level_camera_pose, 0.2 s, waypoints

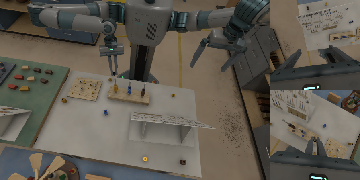R -78 689 537, 8 92 -38, -98 0 -20, 14. L 360 469 424, 0 100 0, -99 0 15, 128. Base. Camera 1756, 6 85 52, 100 -7 0
R480672384508592462402500480014 L590617356500600500401500515128 B500500500

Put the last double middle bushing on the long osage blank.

R481672382508592462402500480001
